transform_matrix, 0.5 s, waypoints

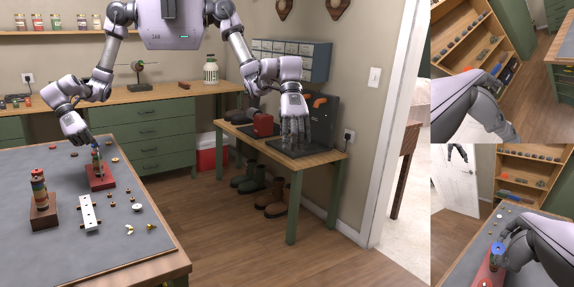R 446 -239 168, -25 35 -90, 86 51 -4, 14, tips 15 26 124, 22 66 126, 5 45 63, -12 43 56, -28 40 51. L 592 425 254, 0 0 -100, -100 0 0, 96, tips 15 12 123, 26 -105 124, 5 -106 125, -16 -106 122, -40 -102 103. Base. Camera 1496 253 584, -93 -4 -36, -5 100 0
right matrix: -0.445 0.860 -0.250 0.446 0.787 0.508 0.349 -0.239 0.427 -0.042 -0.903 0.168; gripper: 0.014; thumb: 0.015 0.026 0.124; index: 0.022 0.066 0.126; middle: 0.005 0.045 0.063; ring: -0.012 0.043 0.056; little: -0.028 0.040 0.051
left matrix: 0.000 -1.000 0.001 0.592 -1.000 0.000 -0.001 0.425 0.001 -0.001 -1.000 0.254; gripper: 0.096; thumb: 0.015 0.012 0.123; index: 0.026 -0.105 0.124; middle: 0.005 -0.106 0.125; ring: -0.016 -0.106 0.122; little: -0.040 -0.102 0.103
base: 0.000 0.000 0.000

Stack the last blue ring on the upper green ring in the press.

right matrix: -0.444 0.860 -0.250 0.446 0.788 0.508 0.348 -0.239 0.427 -0.042 -0.903 0.133; gripper: 0.000; thumb: 0.016 0.029 0.123; index: 0.022 0.063 0.125; middle: 0.005 0.045 0.062; little: -0.027 0.040 0.051
left matrix: 0.000 -1.000 0.001 0.592 -1.000 0.000 -0.002 0.425 0.002 -0.001 -1.000 0.254
